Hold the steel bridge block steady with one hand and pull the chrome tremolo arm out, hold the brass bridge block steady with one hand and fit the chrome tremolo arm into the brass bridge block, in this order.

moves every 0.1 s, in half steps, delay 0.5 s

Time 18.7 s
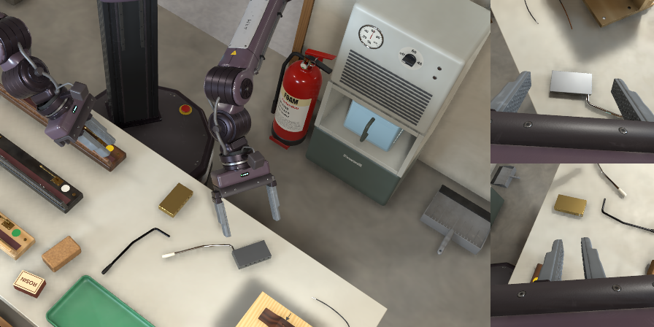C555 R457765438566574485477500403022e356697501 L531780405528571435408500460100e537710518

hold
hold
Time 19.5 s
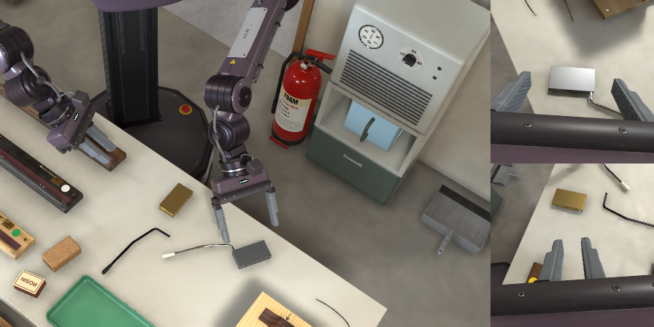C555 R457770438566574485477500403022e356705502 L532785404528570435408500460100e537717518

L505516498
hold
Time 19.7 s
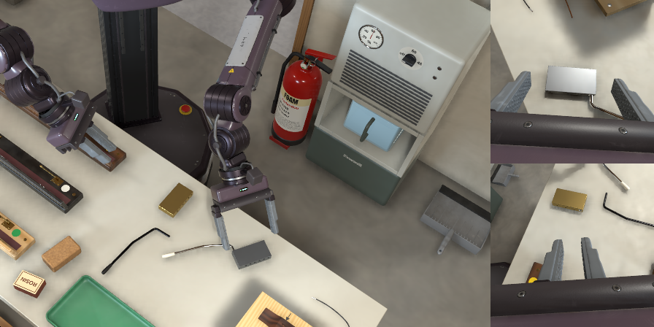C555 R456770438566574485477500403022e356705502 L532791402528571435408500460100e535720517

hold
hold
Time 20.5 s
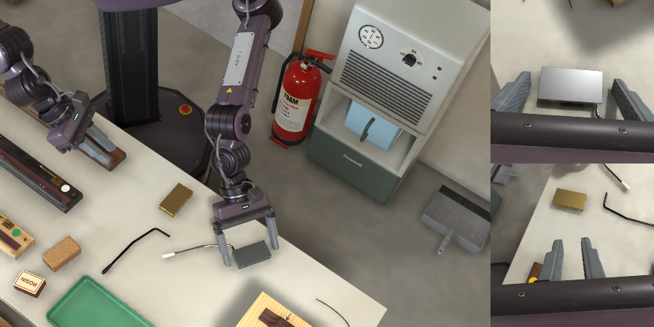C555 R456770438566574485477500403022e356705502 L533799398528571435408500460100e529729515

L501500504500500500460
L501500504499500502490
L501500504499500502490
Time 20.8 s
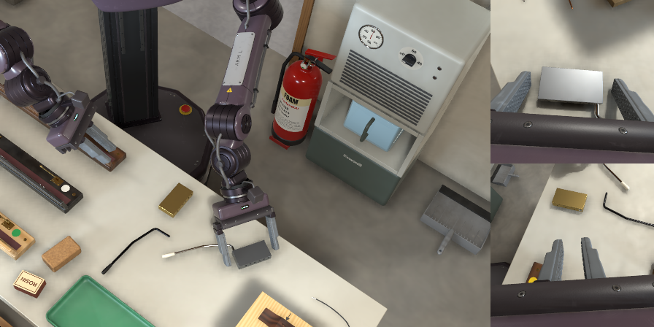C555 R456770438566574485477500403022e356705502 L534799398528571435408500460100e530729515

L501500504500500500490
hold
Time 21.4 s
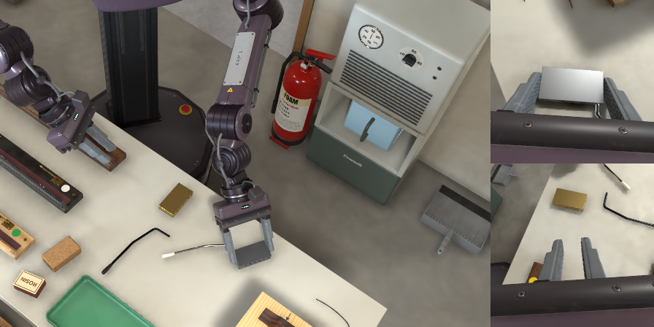C555 R456770438566574485477500403022e356705502 L534799398528571435408500460075e530729515

L493454508
L486424510499502502500
L474412518500506500500
L456416529498508499500
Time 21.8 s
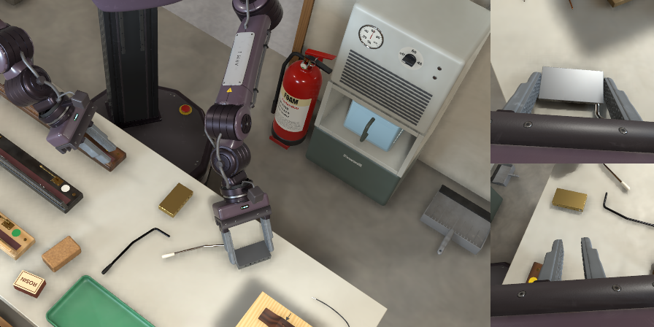C555 R456770438566574485477500403022e356705502 L534799398528571435408500460075e529729515

L433436538500510500500e509454512
L419460541500514500500e502462507
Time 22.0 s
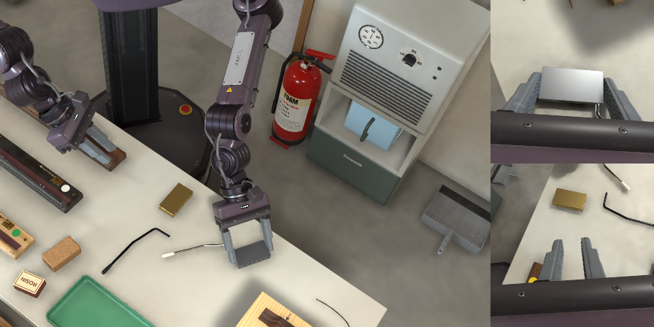C555 R456770438566574485477500403022e356705502 L533798399528571435408500461075e530728515

L412480545499516502500e504476506
L411492547499516502500e501486503
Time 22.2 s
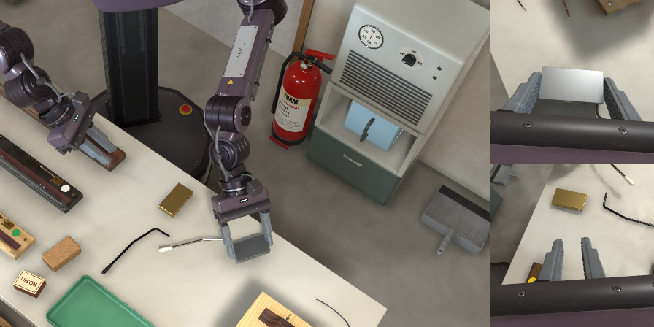C555 R457770438566574485477500403022e356705502 L531791399527571435408500461075e532724516

L411496547500516500500e492490499
L409496548500516500500e486492497
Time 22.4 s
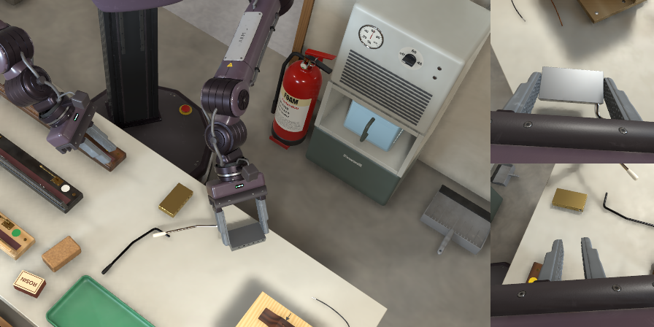C555 R457770438566574485477500403022e355705502 L527782402525571434407500464075e535718517

L409498548500514500500e484494498
L414498546500514500500e480496495
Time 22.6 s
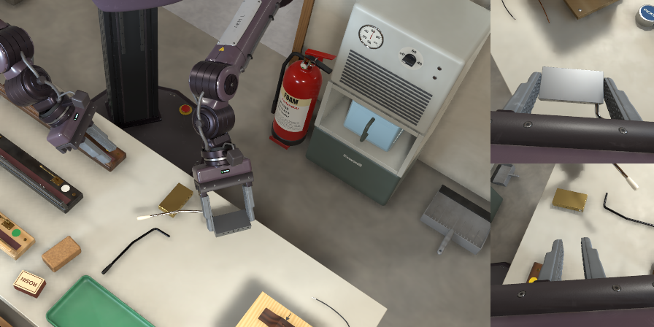C555 R456770438566574485477500403022e355705502 L518777406522571433405500469075e536713519

L422496540499514502500e481500493
L442496532499510502500e482498496
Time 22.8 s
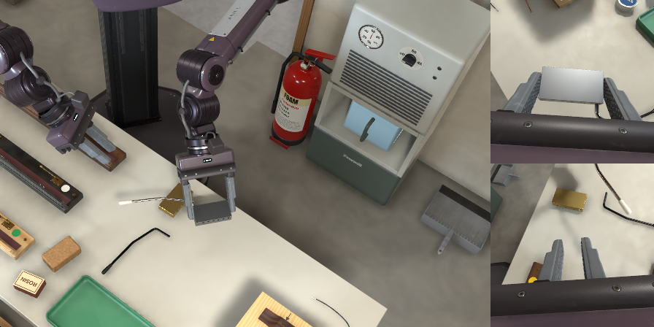C555 R456770438566574485477500403022e356705502 L508777411518571432403500475075e536711519

L462496523498506499500
L483496511498504499500
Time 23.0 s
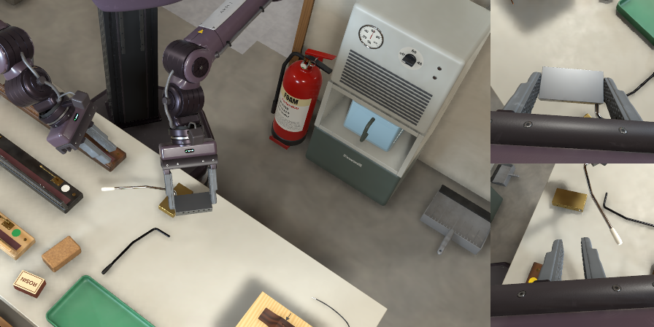C555 R457770438566574485477500403022e356705502 L498777416514571431402500481075e536709520

L495498507
hold
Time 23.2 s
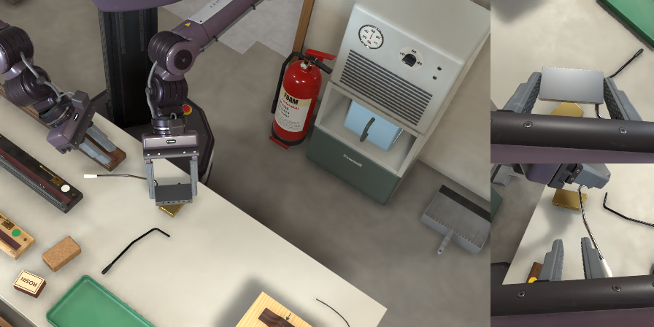C555 R456770438566574485477500403022e356705502 L488777420510571430401500486075e534708519

hold
R510510501
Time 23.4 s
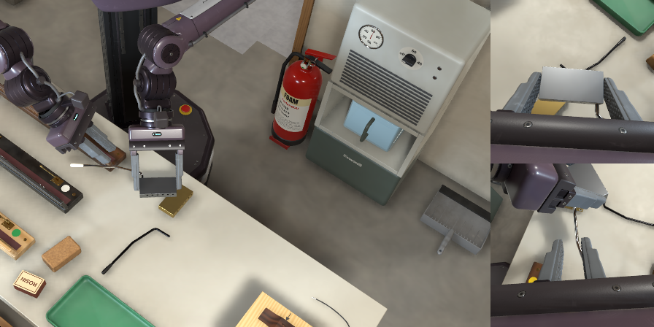C555 R456770438566574485477500403022e356705502 L481777424507571430401500490075e532708519

R522522497
R529528496498500499500
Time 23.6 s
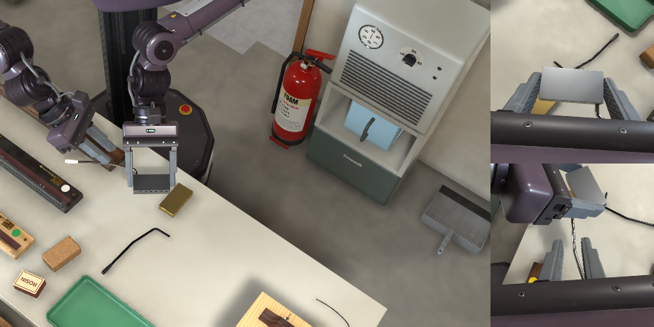C555 R456770438566574485477500403022e356705502 L478777425506571429400500491075e531708519

R529530496
R524526498e529494478
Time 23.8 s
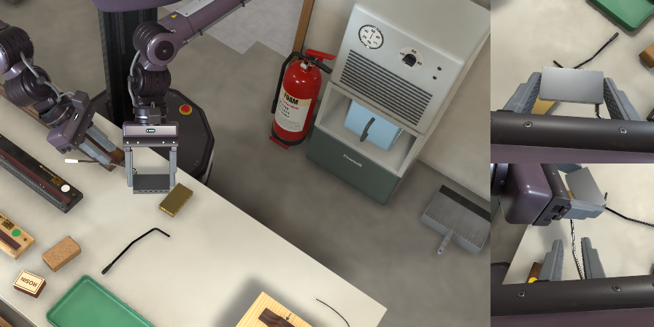C555 R457770438566574485477500403022e356705502 L479777425506571430400500492075e531708519

R520518499e527486484
R510508501
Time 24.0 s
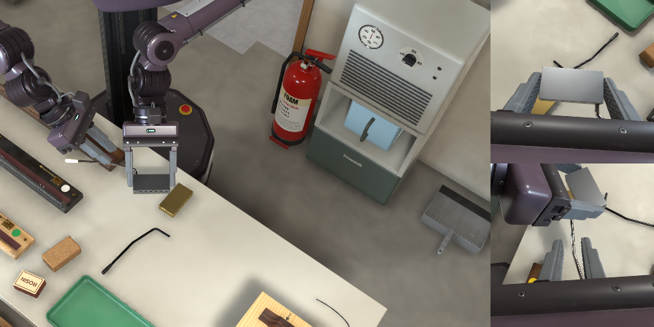C555 R457771438566574485477500403022e356705501 L478777425506571430400500492075e531708519

R503502503
hold
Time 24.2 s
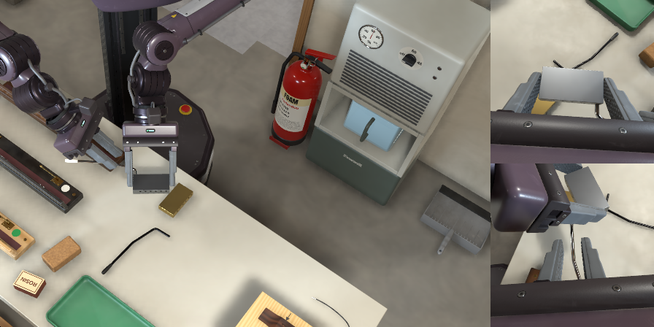C555 R460774437566574485478500403022e359705499 L478777425506571430400500492075e531708519

hold
R501498503499500502478
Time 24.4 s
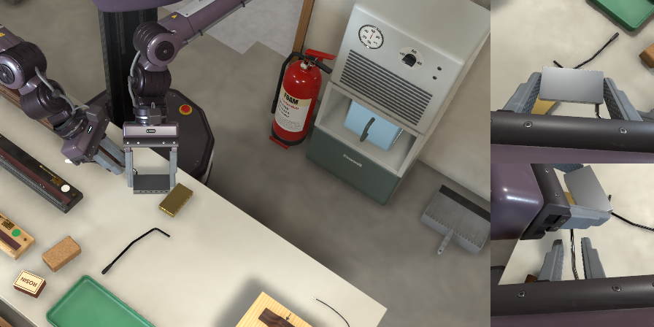C555 R463778436566573485478500403022e362704496 L479777425506571430400500492075e531708519

hold
hold
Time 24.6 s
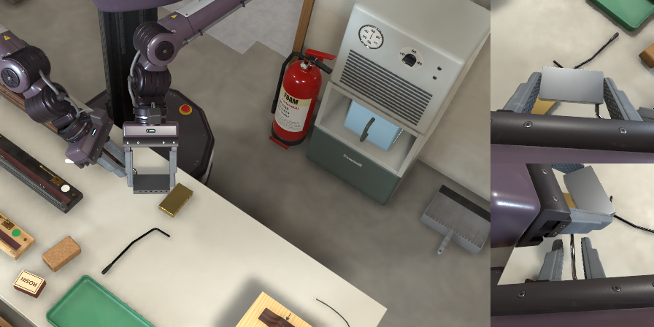C555 R465779436566573485478500403022e363703496 L479777425506571430400500492075e531708519

hold
hold
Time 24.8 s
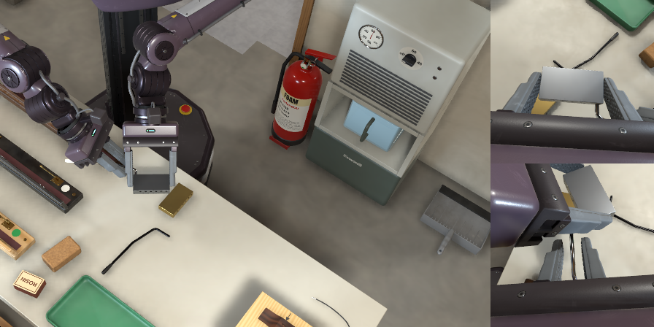C555 R464779436566573484477500403022e363703496 L478777425506571430400500492075e531708519

hold
hold
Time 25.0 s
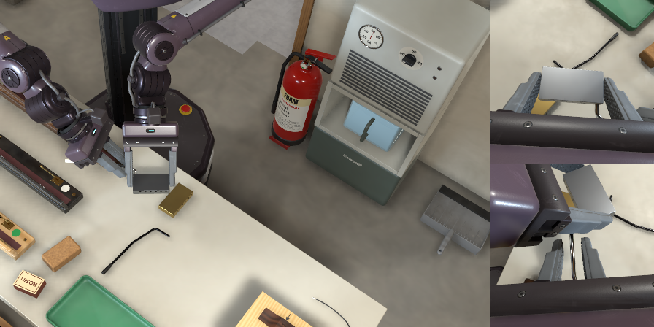C555 R464779436566574484477499403021e363703496 L478777425506571430400500492075e531708519

hold
R502498507500498500500 L502494501
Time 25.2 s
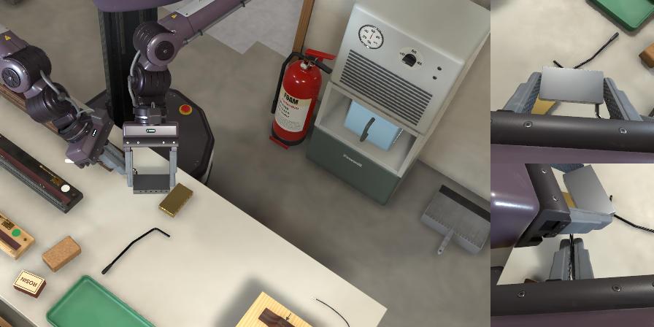C555 R465779436566574484477499403004e364703496 L479777425506571430400500492075e531708519

R500500511500496500500 L502492501497498501500
R501500515502494501500 L503492499
R501502520 L501490496495498502500
R503502522502494501500 L504490495
R504502525
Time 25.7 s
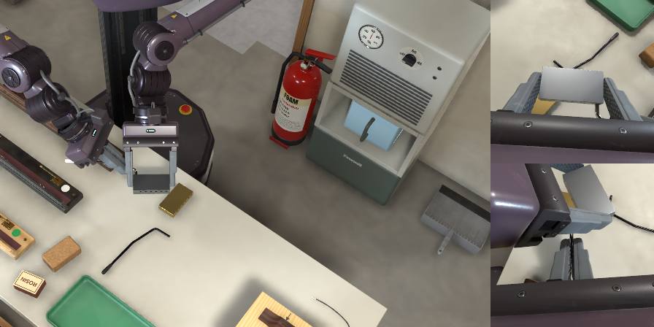C555 R464779436566574484477499403004e364703496 L479777425506571430400500492075e531708519

R502502524 L505492493
R502502524502498501500 L504494495498496499500
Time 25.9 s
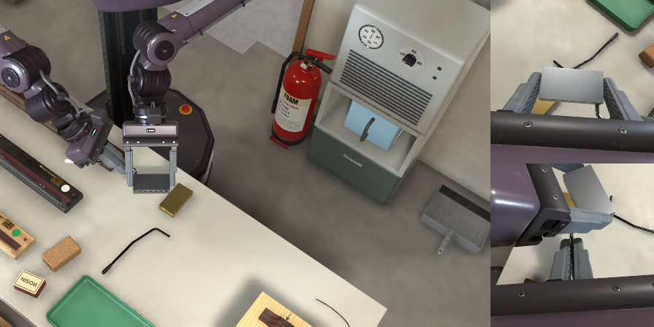C555 R464779436566574484478499402004e363703496 L478777425506571430400500491075e531708519

R501500526502500501500 L503496497500498500500
R501498528502498501500 L505496498
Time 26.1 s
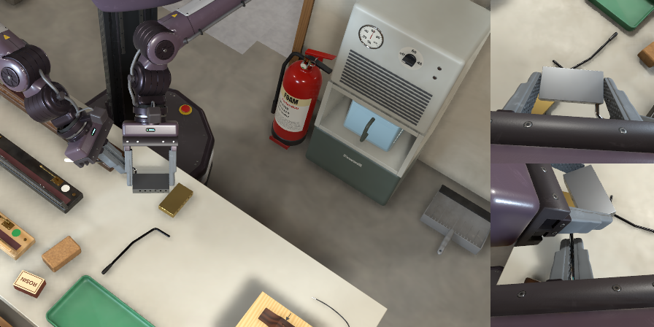C555 R464779436566574484478499403004e363703496 L478777425505571429400499492075e532708519

R501500532 L506496496
R500500530 L503498499498498499500
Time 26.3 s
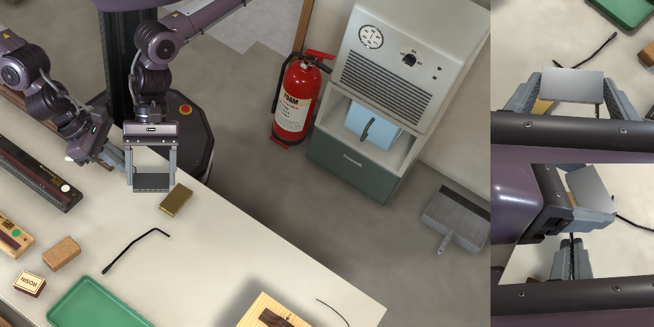C555 R464779437566573484478499402004e363703496 L478777426505571429400499492075e532707519

R498498529
R497498531
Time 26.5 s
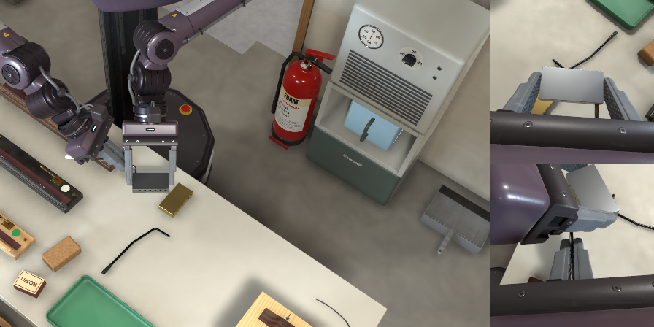C555 R464779438566573483476499403004e362703497 L478777426505571430400500493075e532707519

R499498527
R501498522
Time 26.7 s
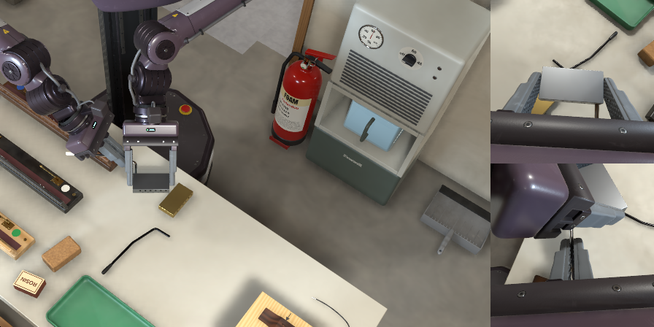C555 R464779441566574484477499403004e361703497 L479777425505571430400499492075e532708519

R501498515
hold
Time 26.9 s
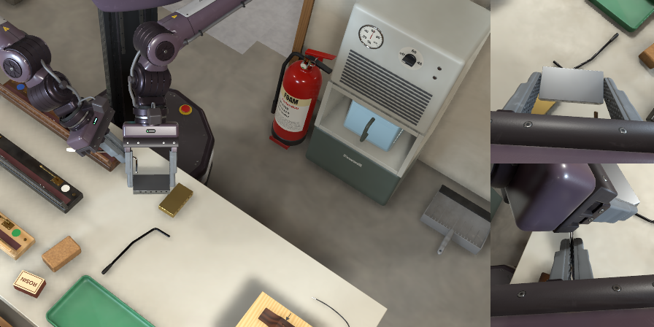C555 R464779444566574484478499403004e360704498 L479777425506571430400500491075e531708519

R501498504
hold
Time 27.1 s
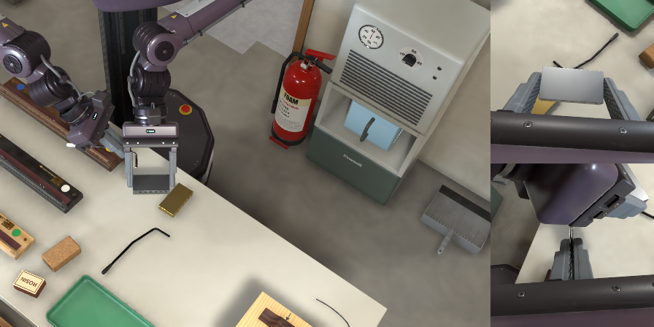C555 R464779447566574484477499403004e358704500 L478777425506571430400500491075e531708519

hold
L521496495500496500500
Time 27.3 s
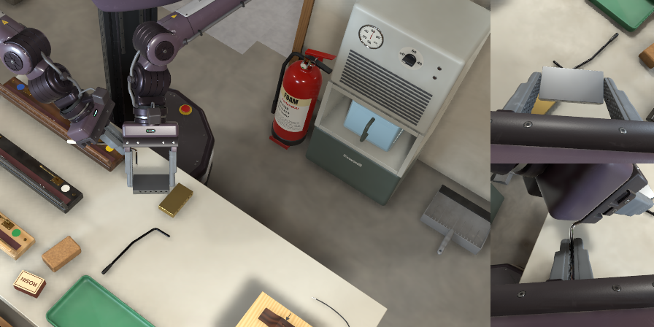C555 R464779449566574484477499403004e357704500 L478777425506571430400500491075e531708519

L544496484500492500500
L567498473500490500500
R501498503 L583496464498488499500e514504503
L591496460497486501500
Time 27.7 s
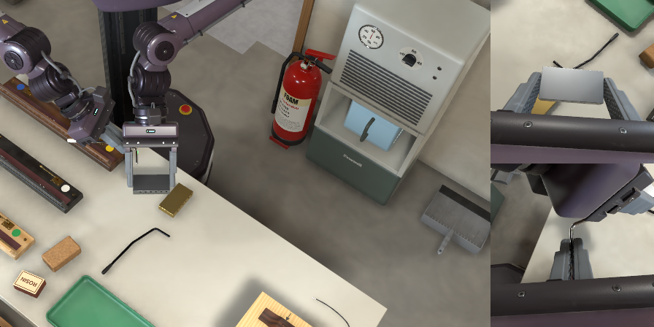C555 R464779449566574484478500403004e357704501 L478777425506571430400500491075e531708519

L593496461499484502500
L593496461500484500500
